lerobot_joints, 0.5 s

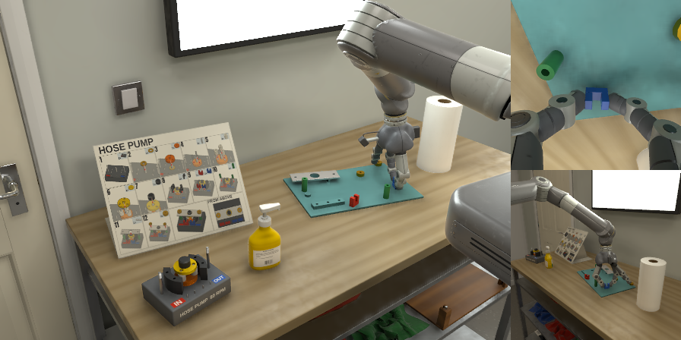R joints -25 75 -58 91 48 63 -48, 620 -172 870, -5 -13 -99, 93 -38 0, 22, tips 0 -22 175, 30 117 163, 0 22 177, -30 116 164. Torso joints 876. Base. Camera -308 716 1535, 80 -38 -46, -44 -90 -1
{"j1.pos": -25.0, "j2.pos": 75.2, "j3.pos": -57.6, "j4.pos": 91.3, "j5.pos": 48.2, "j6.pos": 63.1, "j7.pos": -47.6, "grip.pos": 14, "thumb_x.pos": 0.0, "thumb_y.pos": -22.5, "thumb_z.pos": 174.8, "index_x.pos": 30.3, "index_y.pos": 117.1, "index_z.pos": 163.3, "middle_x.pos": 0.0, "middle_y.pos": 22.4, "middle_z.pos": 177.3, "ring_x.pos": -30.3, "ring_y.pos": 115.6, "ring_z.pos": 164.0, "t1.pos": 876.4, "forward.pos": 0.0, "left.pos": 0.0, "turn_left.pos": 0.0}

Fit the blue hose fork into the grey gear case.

{"j1.pos": -28.0, "j2.pos": 65.9, "j3.pos": -61.7, "j4.pos": 95.4, "j5.pos": 40.1, "j6.pos": 67.1, "j7.pos": -56.5, "grip.pos": 4, "thumb_x.pos": 0.0, "thumb_y.pos": -6.7, "thumb_z.pos": 169.0, "index_x.pos": 30.3, "index_y.pos": 102.5, "index_z.pos": 172.8, "middle_x.pos": 0.0, "middle_y.pos": -2.3, "middle_z.pos": 166.9, "ring_x.pos": -30.3, "ring_y.pos": 100.1, "ring_z.pos": 174.0, "t1.pos": 877.1, "forward.pos": 0.0, "left.pos": 0.0, "turn_left.pos": 0.0}
